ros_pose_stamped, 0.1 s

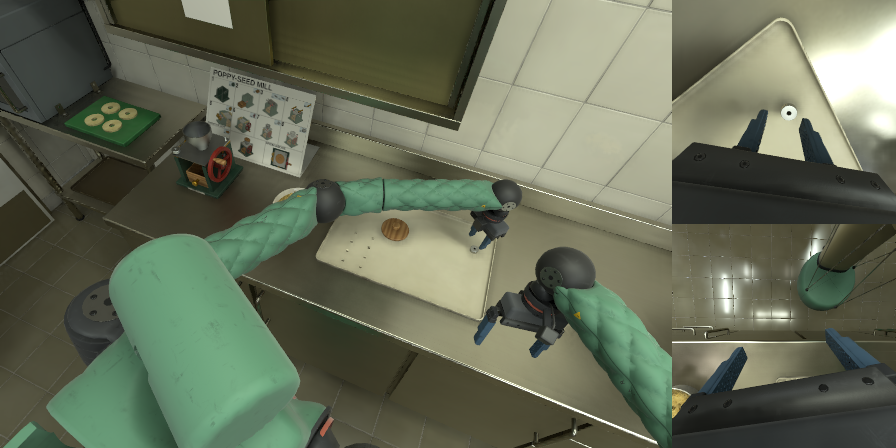R 469 -389 269, -29 0 -96, -36 92 11, 110. L 887 -274 61, 0 0 -100, -60 -80 0, 45. Base. Camera 35 -197 999, 55 28 -79, 51 -86 5
right_pose: {position: {x: 0.4691, y: -0.3894, z: 0.2686}, orientation: {x: 0.192, y: -0.970, z: -0.030, w: 0.146}}
right_gripper: {position: 0.1100}
left_pose: {position: {x: 0.8869, y: -0.2736, z: 0.0606}, orientation: {x: -0.949, y: 0.316, z: -0.002, w: 0.002}}
left_gripper: {position: 0.0452}
base: {forward: 0.0000, left: 0.0000, turn_left: 0.000}

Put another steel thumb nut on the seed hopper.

right_pose: {position: {x: 0.4692, y: -0.3894, z: 0.2686}, orientation: {x: 0.192, y: -0.970, z: -0.031, w: 0.146}}
left_pose: {position: {x: 0.8859, y: -0.2743, z: 0.0582}, orientation: {x: -0.949, y: 0.315, z: -0.001, w: 0.002}}
